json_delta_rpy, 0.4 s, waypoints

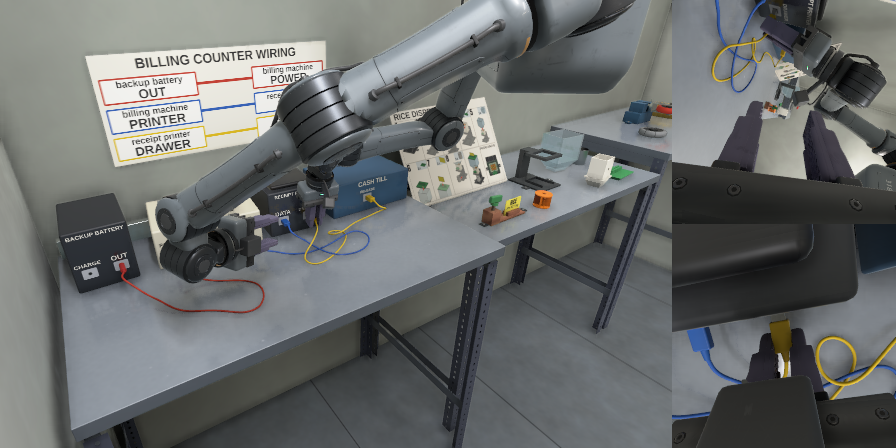R 445 -137 46, 17 -24 -96, -81 -58 0, 16. L 491 108 143, -40 -89 -22, -5 -22 97, 40. Base. Camera 250 851 560, 12 -88 -46, -99 -13 -1

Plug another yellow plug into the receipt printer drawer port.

{"right": {"position": {"x": 5.3, "y": -6.8, "z": 0.5}, "rotation": {"roll": 0.4, "pitch": -0.1, "yaw": 0.1}, "grip": 0.00}, "left": {"position": {"x": 0.1, "y": 0.0, "z": 0.0}, "rotation": {"roll": 0.1, "pitch": 0.1, "yaw": 0.6}}, "base": {"forward": 0.0, "left": -0.1, "turn_left": 0.0}}
